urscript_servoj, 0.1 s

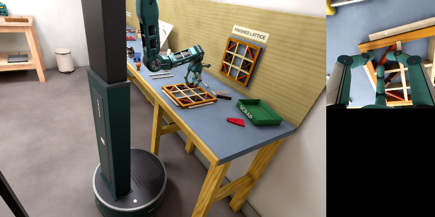R joints 14 2 104 32 -76 132, 450 -26 895, 6 4 -100, -82 -56 -7, 30, tips 0 -24 152, 20 12 152, -20 11 152. Torso joints 787. Base. Camera -420 -732 1393, 56 62 -55, 78 -62 10
servoj([0.2450, 0.0357, 1.8128, 0.5659, -1.3184, 2.3026])
rq_move(203)
set_thumb([0.000, -0.024, 0.152])
set_index([0.020, 0.012, 0.152])
set_middle([-0.020, 0.011, 0.152])
set_torso([0.787])
set_base([0.000, 0.000, 0.0000])

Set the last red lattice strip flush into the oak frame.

servoj([0.2570, 0.0417, 1.8239, 0.5697, -1.3464, 2.3059])
rq_move(202)
set_index([0.021, 0.012, 0.152])
set_middle([-0.021, 0.012, 0.152])
set_base([0.000, 0.000, -0.0001])
